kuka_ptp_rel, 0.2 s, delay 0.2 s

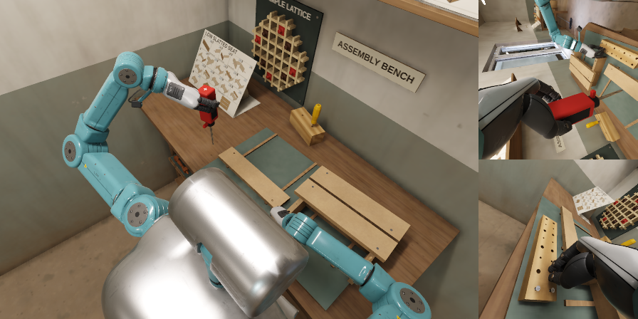R joints 73 17 -87 114 45 -66 40, 380 74 65, 0 0 -100, 53 85 0, 0, tips 15 38 124, 24 50 126, 7 53 125. L joints 125 95 -66 115 123 -76 -71, 379 378 452, 79 6 -61, -7 100 0, 36, tips 15 -21 124, 24 -72 126, 6 -71 125. Torso joints 314. Base. Camera -25 -134 959, 47 44 -77, 69 -73 0

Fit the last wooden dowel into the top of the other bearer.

R: PTP_REL {A1 1.37, A2 -0.13, A3 1.28, A4 0.87, A5 1.83, A6 -1.48, A7 0.13}
R: GRIP(0.2)
L: GRIP(20.4)
